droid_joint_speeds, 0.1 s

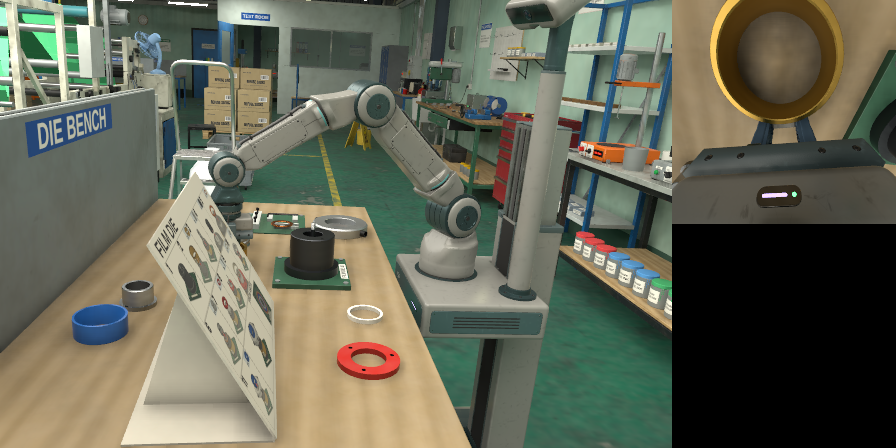R joints -21 39 -5 82 4 59 91, 621 177 17, 0 1 -100, -97 -22 0, 28. Torso joints 428. Base. Camera 501 1351 471, -10 -96 -28, -99 9 6

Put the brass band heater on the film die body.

[0.01, -0.05, 0.01, -0.04, -0.01, 0.10, -0.05, 1.00, 0.001, 0.000, 0.000, 0.00]
